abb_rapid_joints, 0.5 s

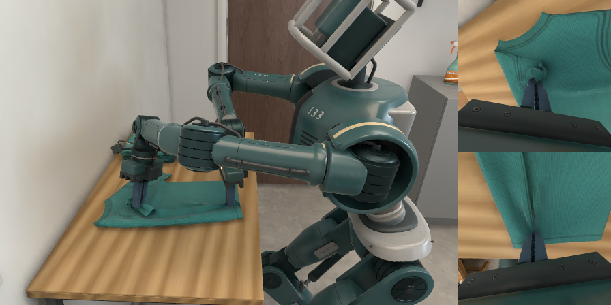R joints 93 19 -100 121 89 -80 87, 308 -18 789, -1 0 -100, 25 -97 -1, 3. L joints 96 -2 -110 60 -89 84 -150, 556 10 792, 15 25 -96, -50 -82 -29, 4. Torso joints 259. Base. Camera 284 824 1373, 3 -89 -46, -100 -4 1
T_ROB_R: MoveAbsJ [93.4,19.1,-100.4,120.6,88.6,-80.1,87.0], vmax, fine, tool0;
T_ROB_R: g_MoveTo 3.2;
T_ROB_L: MoveAbsJ [96.1,-2.1,-110.2,59.8,-88.8,84.1,-150.0], vmax, fine, tool0;
T_ROB_L: g_MoveTo 4.1;
Set_torso [259.1];
Set_base [0.0,0.0,0.0];

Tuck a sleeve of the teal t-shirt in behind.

T_ROB_R: MoveAbsJ [95.4,16.1,-96.8,118.5,93.1,-82.4,90.0], vmax, fine, tool0;
T_ROB_R: g_MoveTo 5.6;
T_ROB_L: MoveAbsJ [97.7,3.6,-106.1,60.8,-83.6,86.1,-146.0], vmax, fine, tool0;
T_ROB_L: g_MoveTo 5.7;
Set_base [0.0,0.1,0.0];
